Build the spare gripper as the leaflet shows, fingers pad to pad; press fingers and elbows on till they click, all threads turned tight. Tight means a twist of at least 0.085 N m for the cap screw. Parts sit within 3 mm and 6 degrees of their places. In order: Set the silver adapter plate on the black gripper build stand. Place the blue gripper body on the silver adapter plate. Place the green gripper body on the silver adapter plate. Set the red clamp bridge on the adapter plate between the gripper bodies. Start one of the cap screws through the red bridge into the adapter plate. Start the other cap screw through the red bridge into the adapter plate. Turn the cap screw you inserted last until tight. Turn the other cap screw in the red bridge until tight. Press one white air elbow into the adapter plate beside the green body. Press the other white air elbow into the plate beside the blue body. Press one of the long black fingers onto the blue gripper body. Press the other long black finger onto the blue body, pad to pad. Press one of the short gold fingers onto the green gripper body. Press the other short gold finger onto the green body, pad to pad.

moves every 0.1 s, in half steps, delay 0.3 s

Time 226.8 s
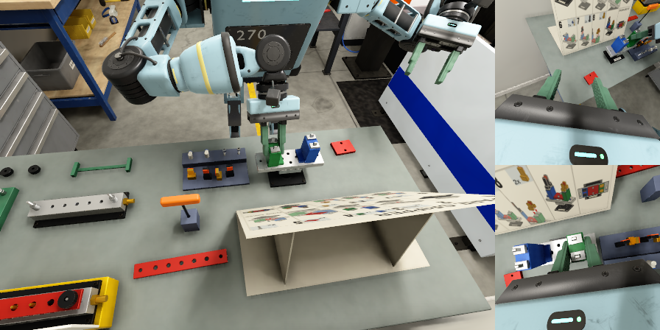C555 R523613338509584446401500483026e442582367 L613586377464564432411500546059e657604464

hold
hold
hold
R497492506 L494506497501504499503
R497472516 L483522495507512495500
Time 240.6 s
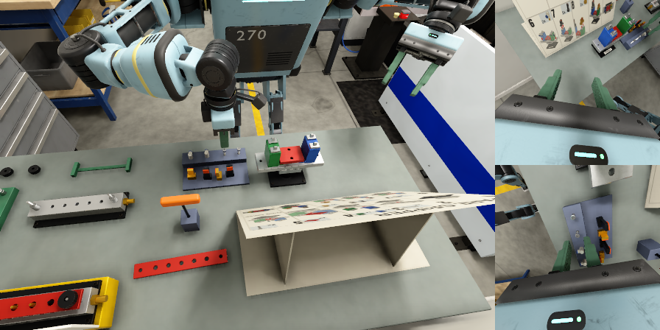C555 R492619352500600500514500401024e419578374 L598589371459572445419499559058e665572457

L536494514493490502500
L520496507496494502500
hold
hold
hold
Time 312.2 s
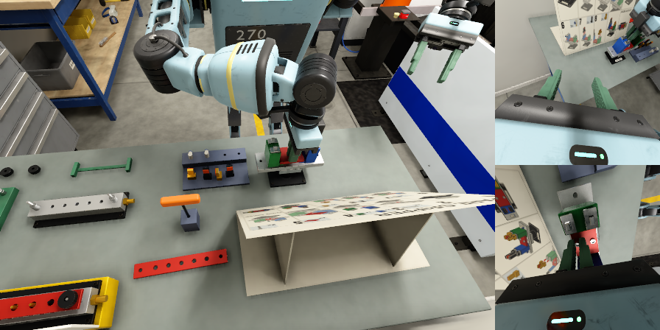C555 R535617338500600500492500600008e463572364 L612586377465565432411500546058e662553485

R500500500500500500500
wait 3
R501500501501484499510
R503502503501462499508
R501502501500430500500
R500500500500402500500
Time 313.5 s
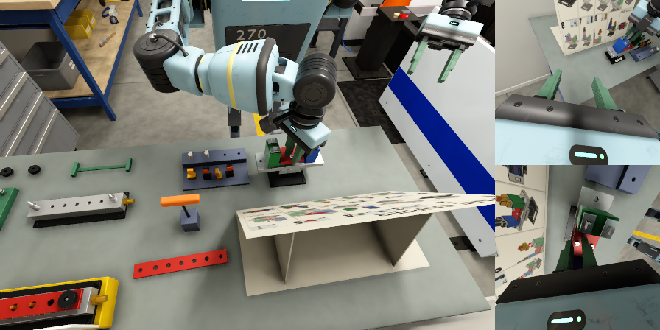C555 R535617339500600500433500574016e463572364 L613586377465565432411500546058e662553485

R500500500501386499500
R500500500500386500500
R500500500500384500500
R500500500500384500500
R500500500501384501500
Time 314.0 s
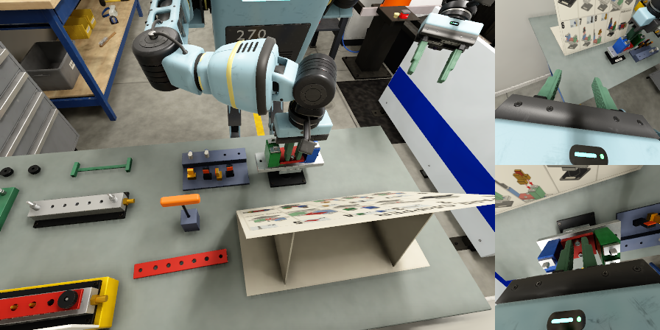C555 R535617339500600500403500477016e462571364 L613586377465565432411500546058e662553485

R500500500501384501500
R500500500501386499500
R500500500501386499500
R500500500500384500500
R500500500500384500500
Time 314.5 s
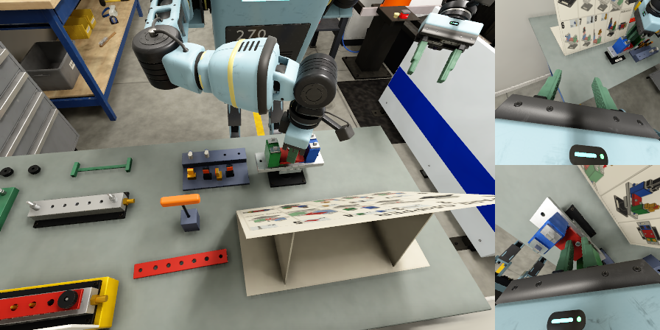C555 R535617339500600500475500403016e463570364 L613586377465565432411500546058e662553485

R500500500501384501500
R500500500501386501500
R500500500500386500500
R500500500500384500500
R500500500501384501500
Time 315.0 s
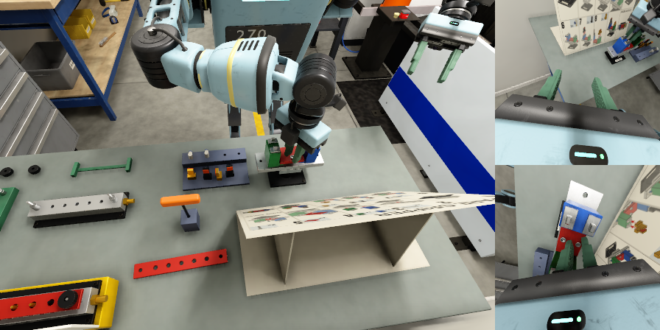C555 R535617339500600500573500432016e462569364 L613586377465565432411500546058e662553485

R500500500501384501500
R500500500501384499500
R500500500501386499500
R500500500501402501484
R500500500500480500500
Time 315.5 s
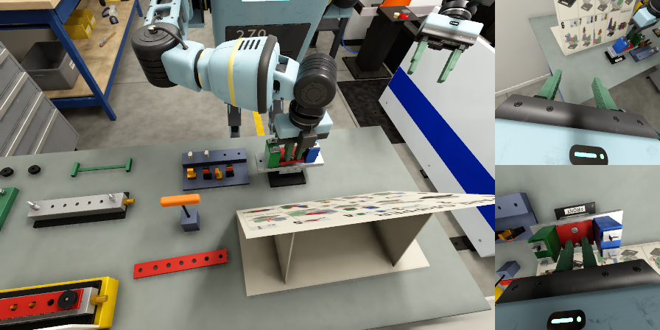C555 R535617339500600500595500531016e462568364 L613586377465565432411500546058e662553485

R500500500500568500500
R501500501500610500500
R501500501500618500500
R501500501500618500500
R501500501499618501500
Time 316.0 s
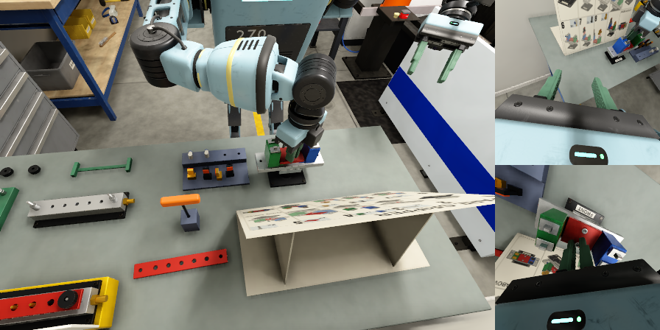C555 R535617339500600500577500564009e462568364 L613586377465565432411500546058e662553485

R501500501497618500500
R500500500499618499500
R499500501500618500500
R499500501500614500500
R499500501500586500500
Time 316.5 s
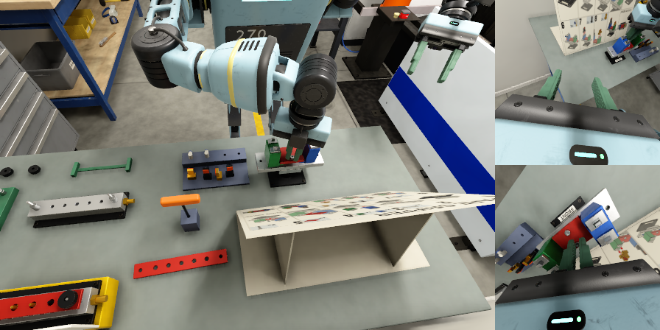C555 R535617339500600500592500461008e462569364 L613586377465565432411500546058e662553485

R499500501500556500500
R499500501500542500500
R499500501500538500500
R499500501500538500500
R499500501499542501500
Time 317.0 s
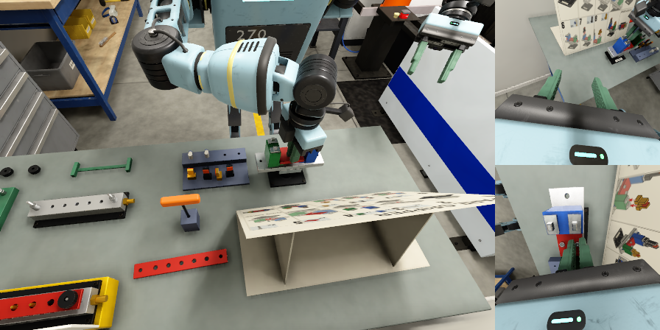C555 R535617338500600500530500405008e462570364 L613586377465565432411500546058e662553485

R499500501499568501500
R500500503500598500500
R499498504500614500500
R499498504500618500500
R499498504499618501500
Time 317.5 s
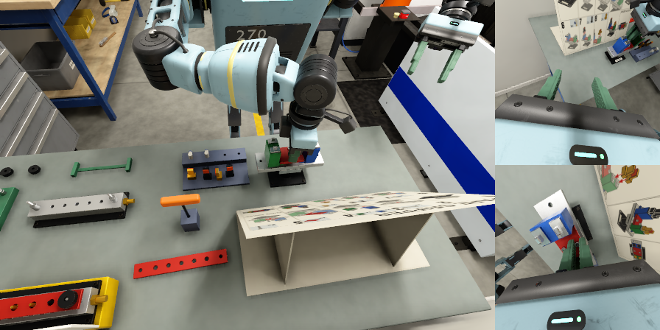C555 R535617338500600500485500401008e463570364 L613586377465565432411500546058e662553485

R500498503500496500500
hold
hold
hold
hold
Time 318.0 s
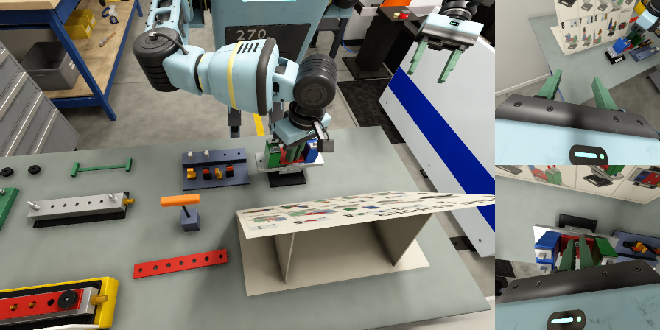C555 R535617338500600500420500439009e463571364 L613586377465565432411500546058e662553485

R501500501500540500500
R501500501500582500500
R501500501500602500500
R501500501499604499500
R501500501499604499500
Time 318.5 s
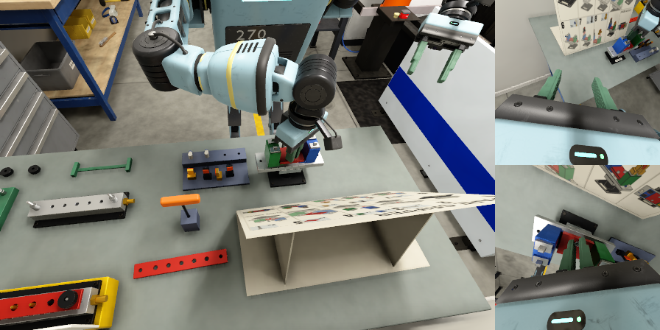C555 R535617338500600500423500437008e463571364 L613586377465565432411500546058e662553485

R500500500500598500500
R501500499500562500500
R501500499500524500500
hold
hold
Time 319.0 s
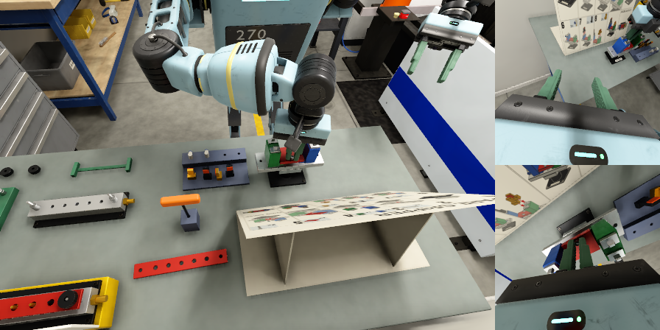C555 R535617339500600500403500524008e462572364 L613586377465565432411500546058e662553485

R500500500500500500510
R500500500500500500509
hold
hold
R500496500
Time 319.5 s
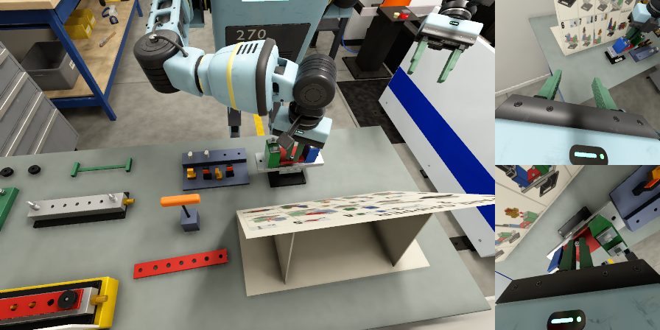C555 R535617339500600500406500534009e463572364 L613586377465565432411500546058e662553485

R500478500
R500456500
R497442500500498500500
R490438499497494500516
R476446500493484502500e476452500
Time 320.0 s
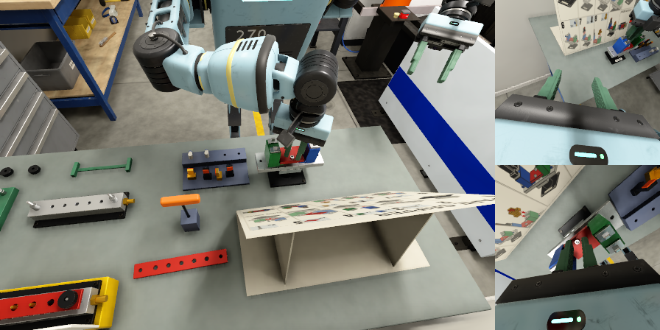C555 R535614339500600500406500534017e463571364 L613586377465565432411500546058e662554485

R462458500489474503500e459452501
R459474501489470503500e452472502
R463488502490474502500
R472498501493478502500
R475500501493480502500
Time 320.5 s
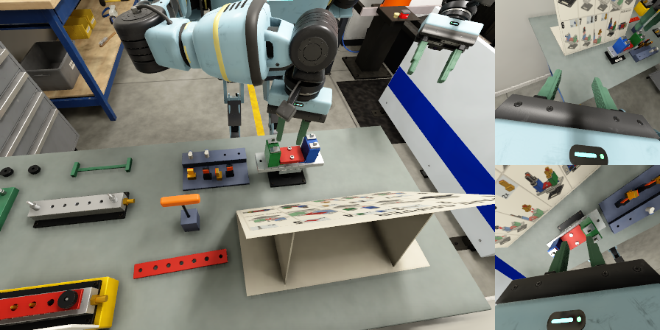C555 R529600339499600494402500520033e458561364 L613586377464564432411500546058e662554485

R466502502490474499500
R449504503486462498500
R432510503480450498500
R422514505477442495500
R427516506478442491500
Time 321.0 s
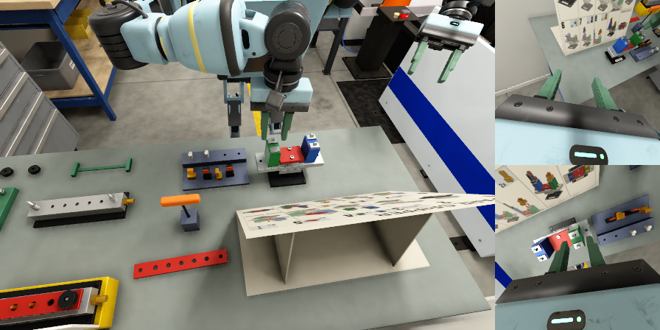C555 R520600339501599484400501496033e447560365 L613586377464564432411500546058e662553485

R435516506481448491500e397536542
R449514505485458492500
R462512503490468493500
R475508501493478496500
R479506502496482496500
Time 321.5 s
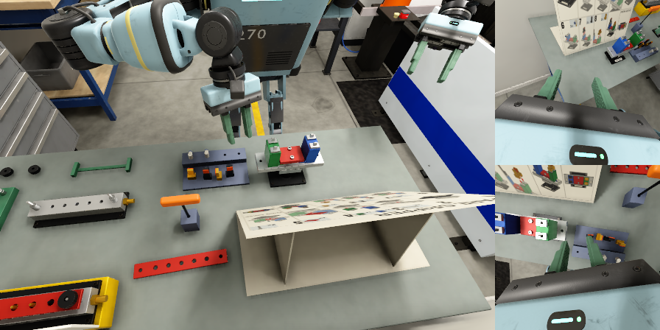C555 R501604341519593470414500448033e419566373 L612586377464564432411500546058e662553485

R472510504494476495500
R458514505491468489500
R444520508489456485500
R434524513489446482500
R434526513489446479500
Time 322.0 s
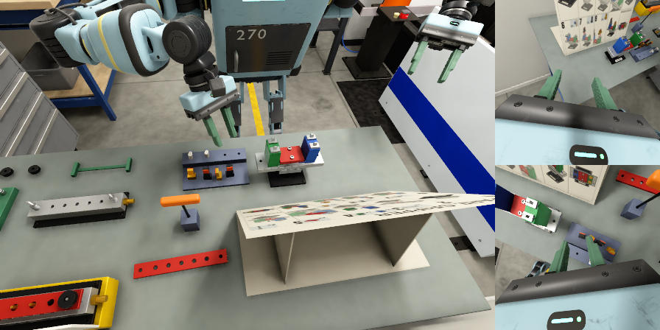C555 R493606342531590469429500429033e406570382 L613586377464564432411500546058e662553485

R437526513491448481500
R438528514492450482500
R438532514495450482500
R438534514496450480500
R447532514498456482500
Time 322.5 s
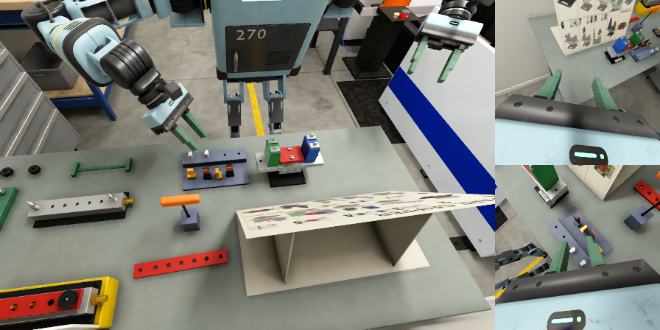C555 R476612345558579482469501405033e387575403 L613586377464564432411500546058e662553485

R455526514501464484500
R469518510499474489500
R481512507500482492500
hold
hold
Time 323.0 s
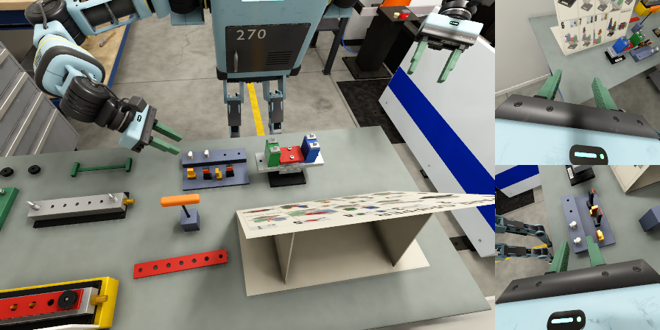C555 R462620348573568505507500400033e382577412 L613586377465564432411500546058e662553485

hold
R500500500
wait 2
R514516502
R527530503500498503500
R533538503
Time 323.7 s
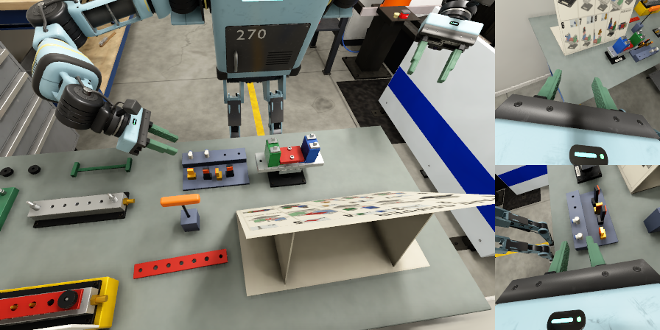C555 R460621349574567509512500401033e383578412 L613586377465565432411500546058e662553485

R531536501
R523530505
R517522505
hold
R503504500
